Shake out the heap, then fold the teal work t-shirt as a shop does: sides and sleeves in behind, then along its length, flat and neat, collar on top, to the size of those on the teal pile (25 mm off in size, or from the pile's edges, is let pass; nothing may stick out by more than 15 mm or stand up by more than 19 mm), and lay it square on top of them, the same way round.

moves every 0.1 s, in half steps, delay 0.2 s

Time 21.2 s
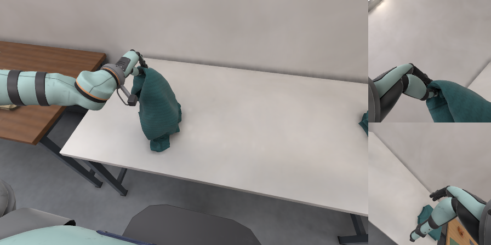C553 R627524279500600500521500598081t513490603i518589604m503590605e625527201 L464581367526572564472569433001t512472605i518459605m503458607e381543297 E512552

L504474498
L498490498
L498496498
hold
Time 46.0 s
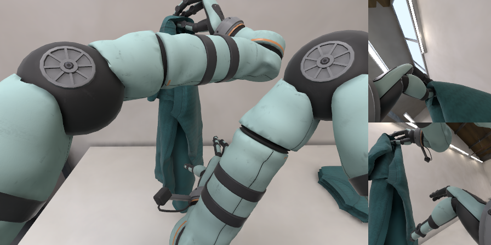C529 R507570334476526594576445535081t513490603i518589604m503590605e536512295 L494497363416515553500596473001t511472605i518459605m503458607e469514291 E500528

hold
hold
hold
R500498498500498506500
R498500498501496516500
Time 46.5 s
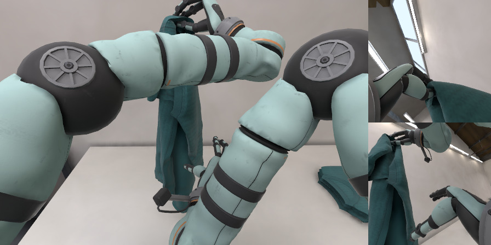C529 R507570333476526594576445535081t513490603i518589604m503590605e535512294 L494497363416515553500596473001t511472605i518459605m503458607e469514291 E500528

R496500498502494528500
R496502498502492542500
R498504498501488556500e529522522
R500506500502488566500e535528526
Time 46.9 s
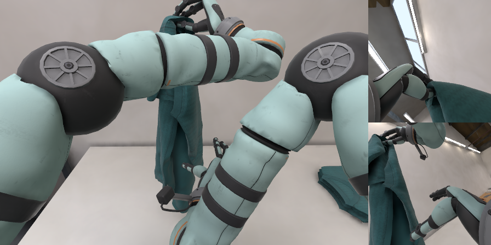C529 R507570333469520593583457537081t513490603i518589604m503590605e536513295 L494497363416515553500596473001t511472605i518459605m503458607e469514291 E500528

R504506500502488578500e539532526
R506506500503488590500e545536528
R510508501503490600500
R516512501502490610500e545542524
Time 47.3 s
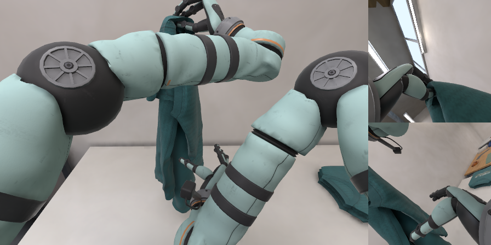C529 R507571334456489589588512545081t513490603i518589604m503590605e545519300 L494497363416515553500596473001t511472605i518459605m503458607e469514291 E500528

R520516501500492618500e559550527
R526520503499496626500e557554523
R530524504499498632500e561556519
R532530504499500636500e563554515
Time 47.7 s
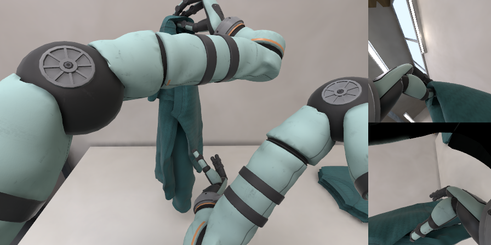C529 R512574335480453586544574551081t513490603i518589604m503590605e556529305 L494497363416515553500596473001t511472605i518459605m503458607e469514291 E500528

R532534504498502640500e560554509
R528536502496502642500e562554505
R524538501496502642500e564552499
R522538501496504642500e558550493
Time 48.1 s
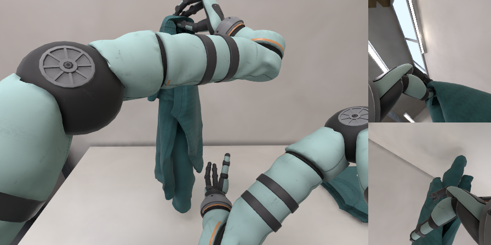C529 R520581336528453584467577554081t513490603i518589604m503590605e566538306 L494497363416515553500596473001t511472605i518459605m503458607e469514291 E500528

R518534501496504640500e559548489
R512526501499504634500e557546485
R510526499499502628500e555546483
R508512500501500622500e553538479
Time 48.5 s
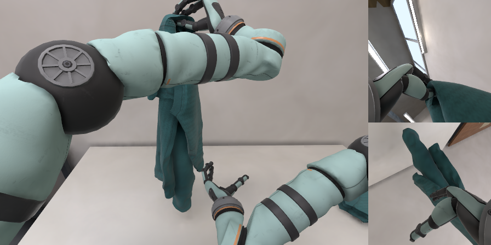C529 R526591337558503581419507558081t513490603i518589604m503590605e580550305 L494497363416515553500596473001t511472605i518459605m503458607e468514291 E500528

R506508498502498616500e549538477
R508500496502496608500e543530474
R508496496503496598500e541528474
R508492494503494588500e537528474
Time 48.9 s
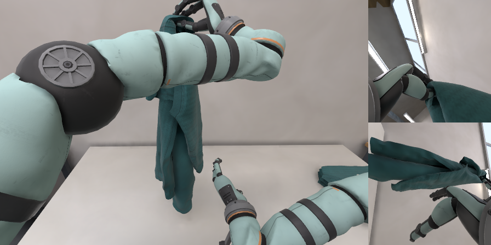C529 R528595337530548583454431556081t513490603i518589604m503590605e594562298 L494497363416515553500596473001t511472605i518459605m503458607e468514291 E500528

R508488494506494580500e533524476
R510488495504494570500e529518478
R510488493505494558500e523512481
R508490492505494546500e519514483
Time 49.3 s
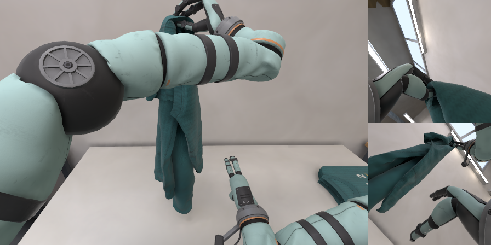C529 R529594337495551586501414551081t513490603i518589604m503590605e601568292 L494497363416515553500596473001t511472605i518459605m503458607e468514291 E500528

R504488494504494534500e515508487
R502492494503496524500e511506491
R500494494501498514500e504506494
hold
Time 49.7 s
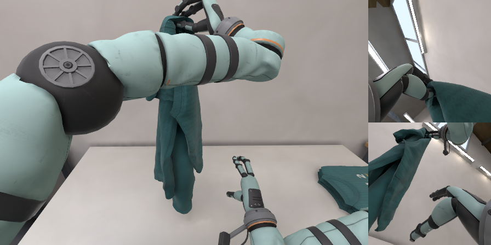C529 R530592336477543587524416548081t513490603i518589604m503590605e604570289 L494497363416515553500596473001t511472605i518459605m503458607e468514291 E500528

R498496498
hold
hold
hold
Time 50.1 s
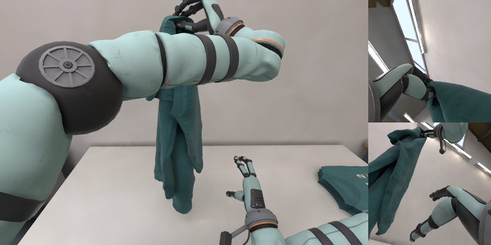C529 R530592335476543587526416548081t513490603i518589604m503590605e605570288 L494497363416515553500596473001t511472605i518459605m503458607e468514291 E500528

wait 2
R486484497500502506500t500504501i500496501m500496500
R472470498501504512500m500495500e484536503
R460458498501506518500t500504501i500495501m500495500e472560502
R452450499501508524500t500506500i500495500m500495500e456574504
R450450499501510526500t500502500i500499500m500499500e442580503
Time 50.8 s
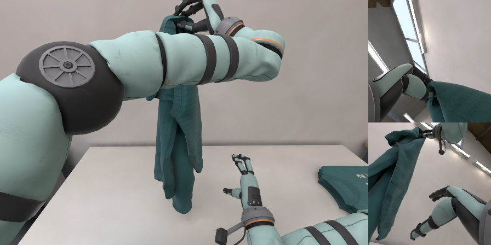C529 R527589336476541588530417547081t513492604i518586605m503587605e603574289 L494497363416515553500596473001t511472605i518459605m503458607e468514291 E500528

R452454499501510526500t500510501i500495501m500497500e432580500
R456462502501510526500t500501500i500499500e426572498
R458468502503510526500t500508501i500495501m500497500e424562496
R460472500503510526500t500515500i500490500m500494500e424552494
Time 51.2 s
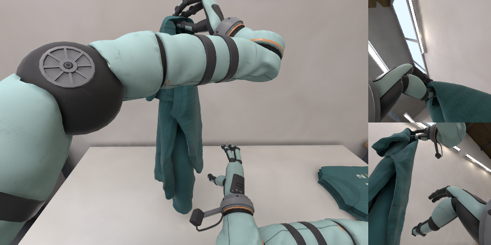C529 R516578337475536590551426544070t513499605i518581606m504583605e586595290 L494497363416515553500596473001t511472605i518459605m503458607e468514291 E500528

R462478500503508526500t500498499i500501499m500499500e427548488
R466484502503508526500t500494499e429544482
R470490504501510524500e435536482
R471496512501506516500i500503500e449522485
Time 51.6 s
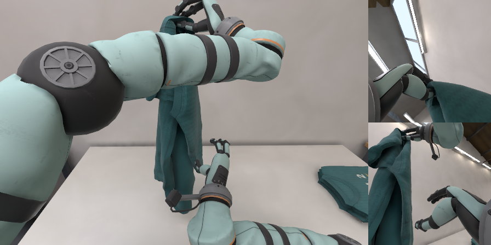C529 R509573339475529592568437538059t513506605i518576606m504579605e569606288 L494497363416515553500596473001t511472605i518459605m503458607e469514291 E500528

R475500523502502508500e466512490
R480506539e478506497
R483512551e490496505
R487512547
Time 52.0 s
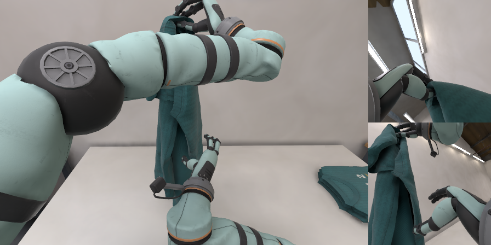C529 R503573344476526593576445535069t513499604i518581605m504580605e560610287 L494497363416515553500596473001t511472605i518459605m503458607e469514291 E500528

R494510536
R497504518
hold
hold
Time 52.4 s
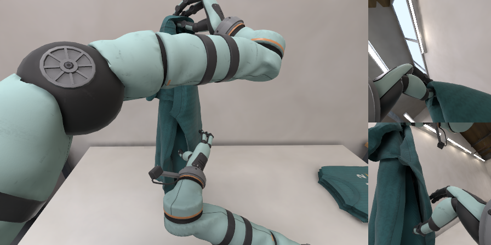C529 R502576353476526593576445535069t513499604i518581605m504580605e560608288 L494497363416515553500596473001t511472605i518459605m503458607e469514291 E500528

hold
hold
hold
Rt500504500i500497500m500497500
